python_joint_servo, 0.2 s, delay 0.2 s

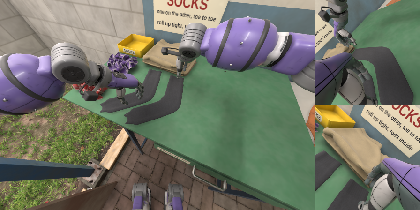R joints 119 35 -94 98 50 -76 81, 612 -108 897, 2 0 -100, 98 -18 2, 41, tips 15 19 124, 21 75 125, 4 76 125, -12 76 122. L joints 89 57 -61 128 71 -64 9, 442 101 897, 2 -1 -100, -56 83 -2, 43, tips 15 -18 125, 21 -75 125, 4 -76 125, -12 -76 122. Torso joints 367. Base. Head 0 55. Camera 177 0 1235, 57 0 -82, 0 -100 0
right.servo_j([2.072, 0.609, -1.645, 1.717, 0.869, -1.329, 1.409])
right.gripper.move(0.041)
right.move_thumb(0.015, 0.019, 0.124)
right.move_index(0.021, 0.075, 0.125)
right.move_middle(0.004, 0.076, 0.125)
right.move_ring(-0.012, 0.076, 0.122)
left.servo_j([1.551, 1.002, -1.061, 2.226, 1.242, -1.110, 0.165])
left.gripper.move(0.043)
left.move_thumb(0.015, -0.018, 0.125)
left.move_index(0.021, -0.075, 0.125)
left.move_middle(0.004, -0.076, 0.125)
left.move_ring(-0.012, -0.076, 0.122)
torso.move(0.367)
base.move(0.000, 0.000, 0.000)
head.move(-0.001, 0.961)

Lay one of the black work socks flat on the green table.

right.servo_j([2.026, 0.553, -1.650, 1.634, 0.845, -1.335, 1.455])
right.gripper.move(0.042)
right.move_thumb(0.015, 0.018, 0.124)
right.move_middle(0.004, 0.075, 0.125)
left.servo_j([1.488, 1.033, -1.086, 2.259, 1.244, -1.064, 0.080])
left.move_thumb(0.015, -0.017, 0.125)
left.move_index(0.021, -0.076, 0.125)
